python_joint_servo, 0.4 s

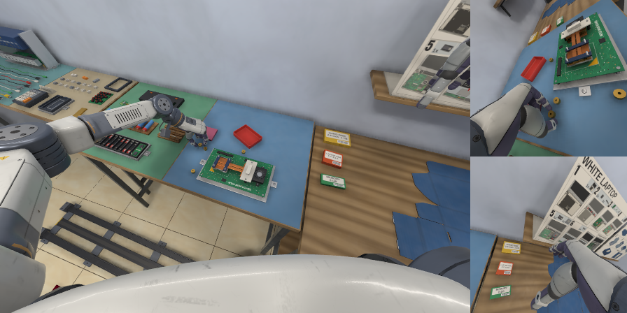R joints 135 83 -100 122 -107 113 -102, 410 -450 366, 0 0 -100, 62 -79 0, 96, tips 15 -12 123, 21 106 124, 4 106 125, -13 107 122, -28 104 102. L joints 78 30 -98 67 120 -50 -64, 613 102 15, 0 0 -100, -9 100 0, 9, tips 15 -30 124, 16 -63 125, 7 -45 63, -10 -43 56, -22 -42 51. Torso joints 696. Base. Head -5 54. Camera 123 -7 578, 59 -5 -81, -9 -100 0
right.servo_j([2.355, 1.453, -1.753, 2.125, -1.863, 1.978, -1.781])
right.gripper.move(0.096)
right.move_thumb(0.015, -0.012, 0.123)
right.move_index(0.021, 0.106, 0.124)
right.move_middle(0.004, 0.106, 0.125)
right.move_ring(-0.013, 0.107, 0.122)
right.move_little(-0.028, 0.104, 0.102)
left.servo_j([1.354, 0.531, -1.716, 1.170, 2.094, -0.881, -1.115])
left.gripper.move(0.009)
left.move_thumb(0.015, -0.030, 0.124)
left.move_index(0.016, -0.063, 0.125)
left.move_middle(0.007, -0.045, 0.063)
left.move_ring(-0.010, -0.043, 0.056)
left.move_little(-0.022, -0.042, 0.051)
torso.move(0.696)
base.move(0.000, 0.000, 0.000)
head.move(-0.089, 0.941)

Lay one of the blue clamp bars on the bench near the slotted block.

right.servo_j([2.372, 1.442, -1.750, 2.112, -1.852, 1.991, -1.789])
left.servo_j([1.410, 0.570, -1.736, 1.272, 2.058, -0.848, -0.984])
left.gripper.move(0.012)
left.move_thumb(0.015, -0.026, 0.124)
left.move_index(0.016, -0.067, 0.125)
left.move_middle(0.007, -0.044, 0.067)
left.move_ring(-0.010, -0.042, 0.060)
left.move_little(-0.022, -0.040, 0.054)
torso.move(0.688)
base.move(0.000, 0.000, 0.001)
